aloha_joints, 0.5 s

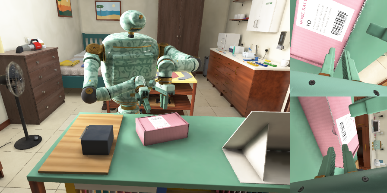R joints 63 17 -87 122 39 -132 46, 489 -24 893, 89 -1 -46, 46 -5 88, 16. L joints 93 16 -79 86 117 -116 22, 543 39 929, 8 -3 -100, -99 -9 -8, 16. Torso joints 261. Base. Camera 1306 -354 1325, -87 33 -37, 35 94 1
[1.617, 0.279, -1.375, 1.494, 2.034, -2.031, 0.385, 0.15, 1.105, 0.305, -1.521, 2.128, 0.679, -2.304, 0.809, 0.14, 0.261, 0.000, 0.000, 0.000]

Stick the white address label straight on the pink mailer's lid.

[1.676, 0.713, -1.335, 1.798, 2.111, -1.984, 0.601, 0.27, 1.189, 0.535, -1.074, 2.296, 1.371, -2.269, 0.703, 0.27, 0.262, 0.000, 0.000, 0.000]
